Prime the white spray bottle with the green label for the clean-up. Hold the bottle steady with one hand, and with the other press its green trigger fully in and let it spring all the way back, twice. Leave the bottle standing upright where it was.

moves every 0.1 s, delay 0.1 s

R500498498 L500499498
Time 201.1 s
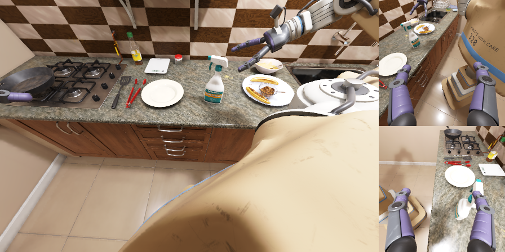C555 R547558368415553504506501600126t500426646i500574647e619530309 L435538275581550531537498407126t500575646i500426647e378530205

R502502500506496499500
R505509504516490497500
R507513507522486496500
R508514508524484496500
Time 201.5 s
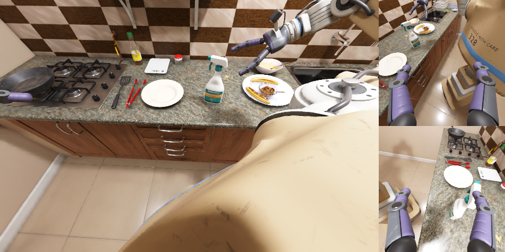C555 R548561370416555504496486599126t500426646i500574647e618529309 L435538275581550531537498407126t500575646i500426647e378530205

R508514507525484496500
R508514507526484496500
R508513507525484496500
R508514507525484495500
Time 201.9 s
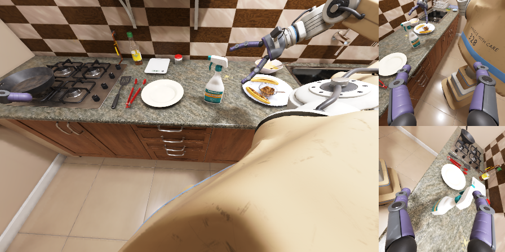C555 R552568374419558505472453584126t500426646i500574647e617526311 L435538275581550531537498407126t500575646i500426647e378530205

R507515507525484495500
R508514507525484496500
R508514506524484496500
R508514507525484496500
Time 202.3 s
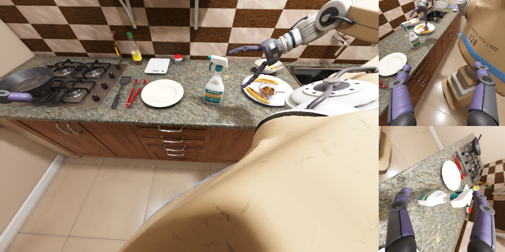C555 R555575377421561507451430552126t500426646i500574647e616524312 L435538275581550531537498407126t500575646i500426647e378530205

R507514507525484496500
R507514506525484496500
R507515506525485495500
R506515506524485496500t500501500i500499500
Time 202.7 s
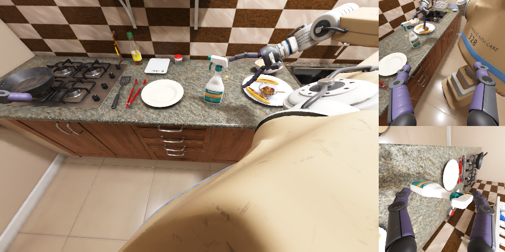C555 R558582381422562511439422511126t500426646i500574647e615523313 L435538275581550531537498407126t500575646i500426647e378530205

R506515506524484496500t500503501i500495502
R506516506525484496500t500507502i500489503
R506516506526484495500t500504501i500494502
R505516506525485496500t500513503i500480504
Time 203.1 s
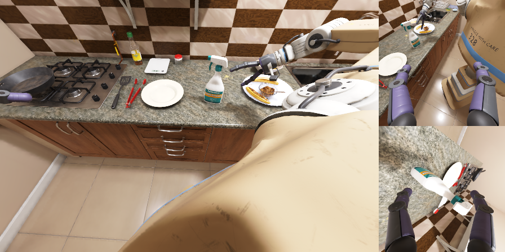C555 R561590384423562516437429469120t500430647i500567649e615524315 L435538275581550531537498407126t500575646i500426647e378530205

R504517506525484496500t500501499i500501498
R503516506524485496500t500502500i500497500
R502517505524485496500t500508501i500488501
R502517505525484496500t500500499i500501499
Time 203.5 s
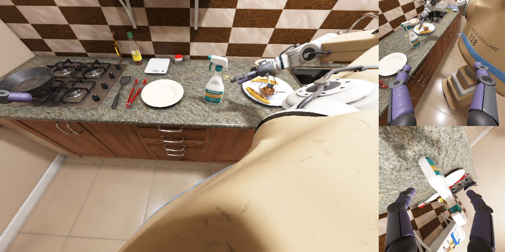C555 R563597388423560520445451433110t500435648i500561649e614527317 L435538275581550531537498407126t500575646i500426647e378530205

R501518504526484495500t500508500i500490500
R501518504525485495500t500499497i500508496
R500518503523486496500t500502498i500505497
R498519503519487497500
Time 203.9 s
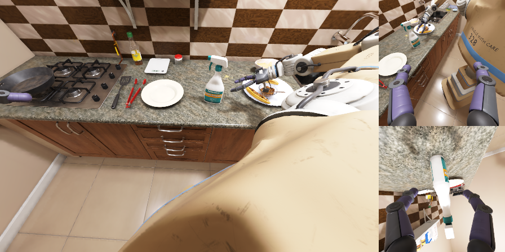C555 R563606390422558523462484409098t500441647i500556649e612531321 L435538275581550531537498407126t500575646i500426647e378530205

R496520503514491498500t500508500i500490500
R495520502t500501500i500498499
R496513501t500508501i500490501
R498505499t500496499i500504499
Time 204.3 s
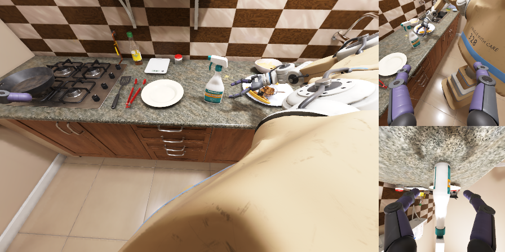C555 R562615392420556523472500404093t500444646i500554647e609538325 L435538275581550531537498407126t500575646i500426647e378530205

hold
Rt500495499
hold
hold
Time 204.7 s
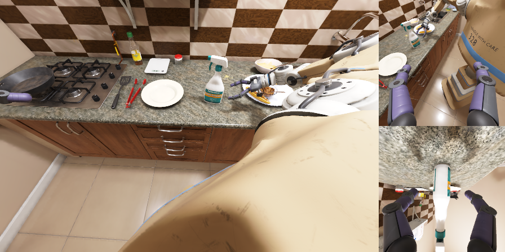C555 R561615392420556524471500404099t500441646i500557647e608539326 L435538275581550531537498407126t500575646i500426647e378530205

hold
R500497498
hold
R500497498
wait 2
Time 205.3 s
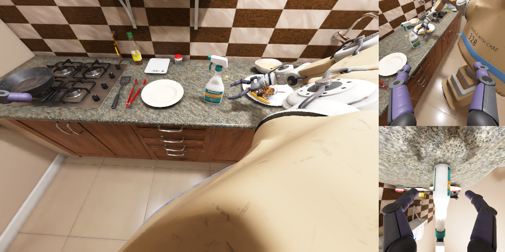C555 R561615392420556524471500404100t500441646i500558647e609539326 L435538275581550531537498407126t500575646i500426647e378530205

R493502501
R486506503t500503500i500498500
R479509505
R473510507t500508500i500495500
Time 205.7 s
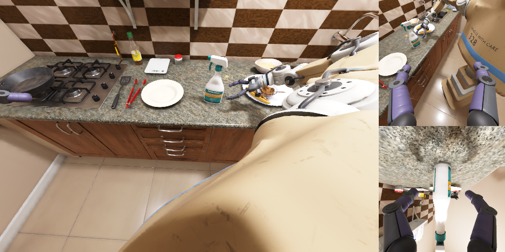C555 R558617393420556524471500404099t500442646i500557647e607540327 L435538275581550531537498407126t500575646i500426647e378530205

R468510508t500505500i500495500
R467509508t500509500i500495500
R468507508i500495500
R472506507t500505500i500495500
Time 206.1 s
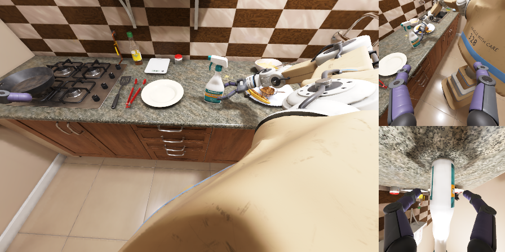C555 R546622397420556524471499404086t500449646i500552646e603545332 L435538275581550531537498407126t500575646i500426647e378530205

R476504506t500504500i500495500
R481503504t500499500i500495500
R487502502t500500501i500495500
R491501501t500501500i500495500
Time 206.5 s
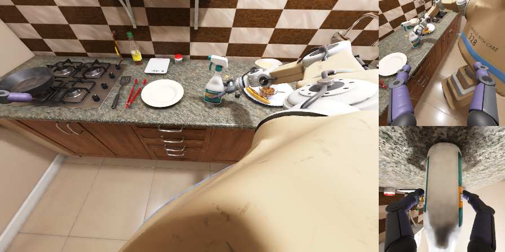C555 R535624400420556524471500404075t500455646i500547646e598548335 L435538275581550531537498407126t500575646i500426647e378530205

R495499500i500495500
Rt500503500i500495500
R499498499t500505500i500495500
Ri500495500
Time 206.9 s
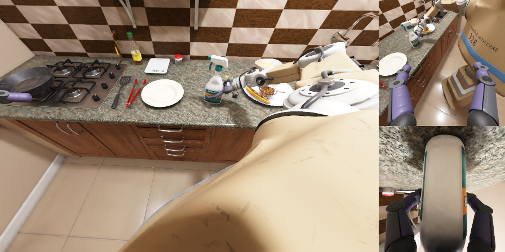C555 R533625400420556524471500404069t500456646i500541646e597549336 L435538275581550531537498407126t500575646i500426647e378530205

Rt500505500i500495500
Rt500505500i500495500
Rt500505500i500495500
Rt500505500i500495500
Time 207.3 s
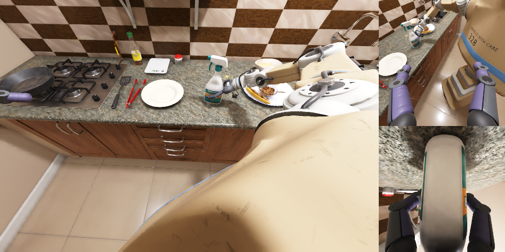C555 R533625401420556524471500404057t500462646i500536646e597549336 L435538275581550531537498407126t500575646i500426647e378530205

Rt500505500i500495500
Rt500505500i500501500
Rt500505500i500501500
Rt500509498i500485497
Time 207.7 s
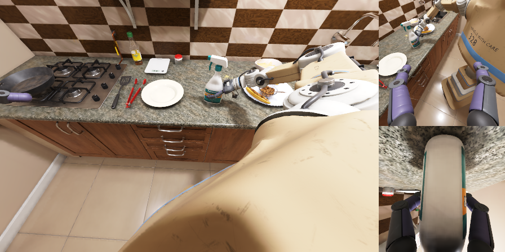C555 R533625401420556524471500404049t500467646i500533647e597549336 L435538275581550531537498407126t500575646i500426647e378530205

Rt500518494i500468490
Rt500526490i500457482
Ri500460483
Rt500527491i500459483
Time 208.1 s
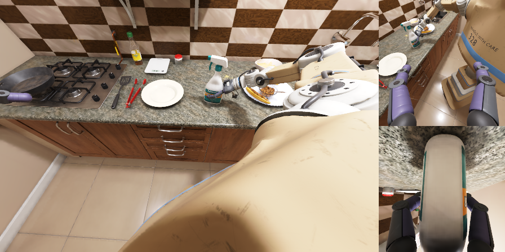C555 R533625401420556524471500404045t500469645i500531646e597549336 L435538275581550531537498407126t500575646i500426647e378530205

hold
R500497498 Lt500496500i500505500
R500491498 Lt500488500i500512500
R499484498 Lt500488500i500512500
R496474496 Lt500495501i500508502
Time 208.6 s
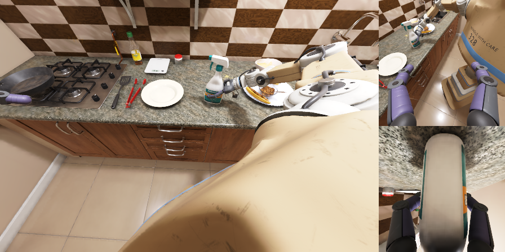C555 R533624400420556524471499404044t500470645i500530646e597549336 L435538275581550531537498407116t500567646i500434647e378530204

R491466491 Lt500502500i500502500
R481469482500502499500 Lt500501500
R470477474500504499500 Lt500499499i500501499
R462487468500507499500 Lt500497500i500501500
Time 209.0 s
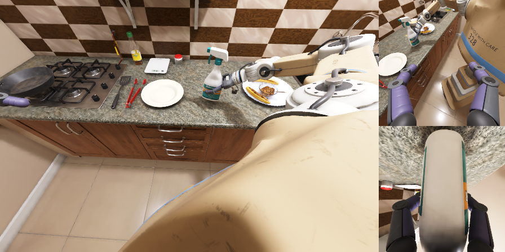C555 R527613395421556526469500405044t500470646i500530646e602543332 L435538275581550531537498407109t500565647i500439647e378530204

R460493467500510500500 Lt500487501i500519501
R460496465500511500500 Lt500498500i500500499
R459497464500511500500 L501499499t500493501i500510501
R459496466500511500500 L501503506499499498500t500505499i500490499
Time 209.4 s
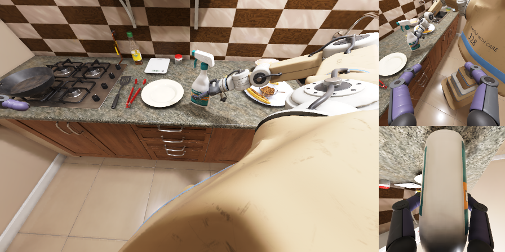C555 R510612382426556537455500411044t500470646i500530646e604542331 L435538275581550531537498407094t500557647i500447648e378530204

R459496466500511500500 L501508515498497496500i500493499e501502506
R458497465500511499500e468517522 L502514527497496494500
R460497466500511499500 L502518535496494492500
R460497465500511499500 L503521540495493491500
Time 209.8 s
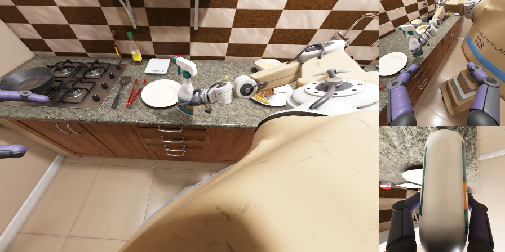C555 R492611369433556549441500419044t500470646i500530646e595548338 L436543284583545532540491409104t500561646i500440647e379531208

R461498466500511499500 L503520539495493491500
R466498469500510500500 L503517534496494492500
R472498474500508500500 L503514526497495493500
R477498478500507499500e464540495 L503512522498495494500
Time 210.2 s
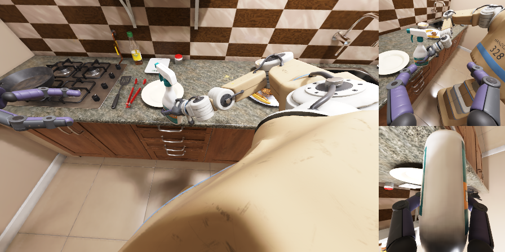C555 R477611356442556559429500429044t500470646i500530646e574559345 L437551300586537536546479413105t500561646i500439647e383537219

R476499478500507499500e467553483 L503513526497495494500
R474501476500509499500e459550479 L504517533496494493500
R473501475499509499500e453537481 L507520538496494492500
R474498477499507500500e456523484 L508520539496494492500
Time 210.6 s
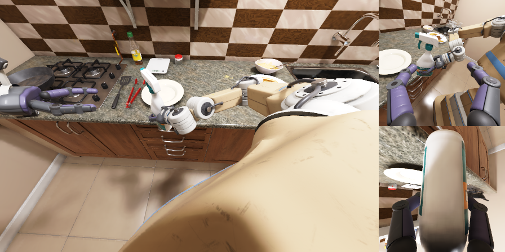C555 R465611347449556565422501438044t500470646i500530646e557576341 L439558314586530540549470418105t500561646i500439647e389541227

R479498480500506500500e463514486 L510517534497495494500
R484498484500505500500e471509488 L512512525
R490498488e482506491 L510506515500498499500
Re493504495
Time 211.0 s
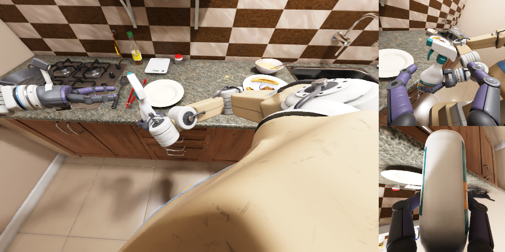C555 R457611340455556569416500445044t500470646i500530646e541582336 L443565327586526543550463422105t500561646i500439647e400541239

hold
L501499497
R500497498 L501499497
hold
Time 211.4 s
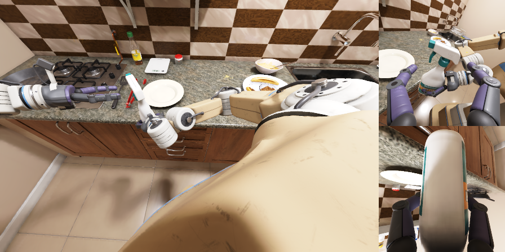C555 R456611340455556569416500445044t500470646i500530646e539582335 L444565328586525544551463422105t500561646i500439647e401542241

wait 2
R501498498 L502498496
L503497495
L502497495
hold
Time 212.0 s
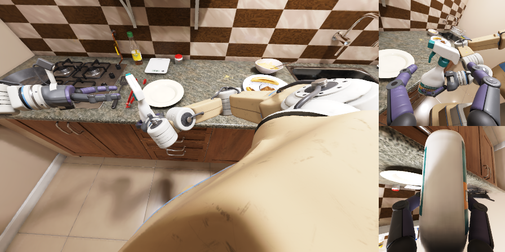C555 R456611340455556569417500445044t500470646i500530646e539582335 L444565328586525544551463422105t500561646i500439647e401542240

hold
L508501499
L515504501501501500500
R501498498 L521507504502501500500
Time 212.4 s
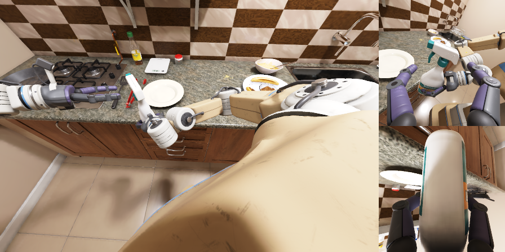C555 R456611340455556569417500445044t500470646i500530646e539582335 L445565328586525544551463422105t500561646i500439647e401543240

L524507505502501500500
L523506506
L519504506t500492500i500506500
L514503504t500486500i500512500
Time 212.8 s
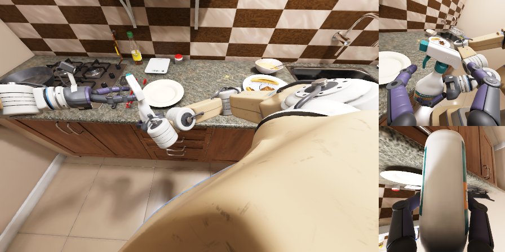C555 R456612340455556569417500445044t500470646i500530646e539582335 L454569331587524543549464421105t500561646i500439647e405546243

L511501502i500512500
Li500512500
Lt500505500i500502500
L501499497t500497501i500517500
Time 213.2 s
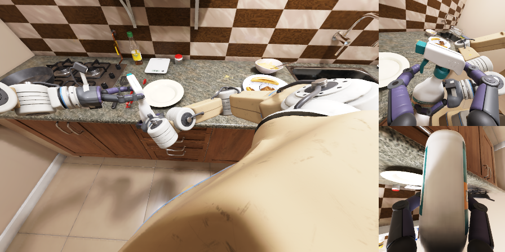C555 R456612340454556569417500445044t500470646i500530646e539582335 L458570333587525543549464421085t500550646i500448646e407547245

Lt500484500i500533497
L502498496499500499500t500474498i500544492
L503498495t500474498i500540492
L502498495498500498500t500467494i500541488
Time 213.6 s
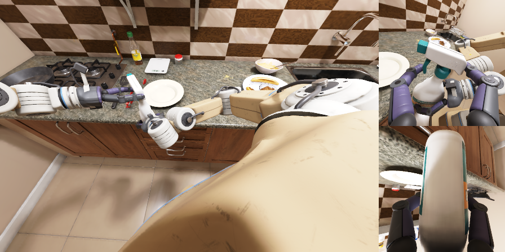C555 R456611340454556569417500445044t500470646i500530646e539582335 L458570333587524543549463421076t500550647i500457647e408547245

L502498495498500498500t500466493i500539487
L502498496499500499500i500539487
L502498496499500499500i500541487
hold
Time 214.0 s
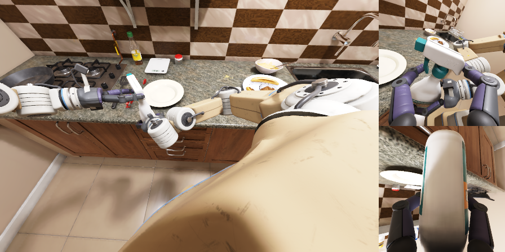C555 R456611340454556569417500445044t500470646i500530646e539582335 L459570332588524542548459423070t500545646i500459647e408548245

L501498496
Lt500471495i500543487
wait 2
Lt500485498i500523496
Lt500499500i500500501
L501497497501501501500t500502500i500498500
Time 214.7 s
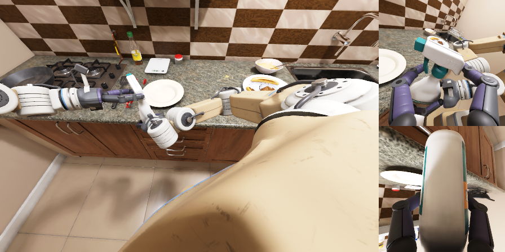C555 R456611340455556569416500445044t500470646i500530646e539582335 L459570332588524542548459423070t500545646i500458647e407548245

L500497498502501501500t500504500i500497500
L501498498502500501500t500509500i500495500
L501499498502500502500t500512500i500493500
L500499498502500502500t500511500i500493500
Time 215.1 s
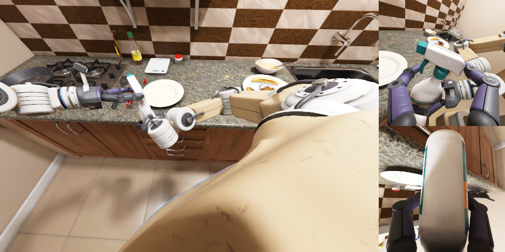C555 R456612340454556569417500445044t500470646i500530646e539582335 L459570333587524543549462422087t500551646i500448646e407547245

L499498498502500501500t500503500i500495500
Lt500498500i500499500
Li500502500
Lt500498500i500502500
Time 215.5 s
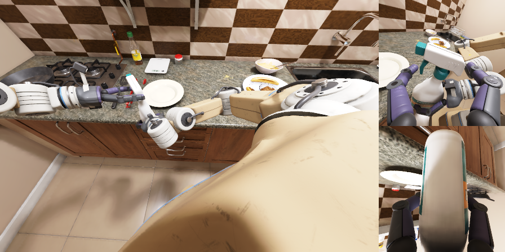C555 R456612340455556569417500445044t500470646i500530646e539582335 L458570333587524543549464421099t500558646i500443647e407547245

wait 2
L501499498501500500500t500489500i500512500
hold
Li500512500
Lt500501500i500507500
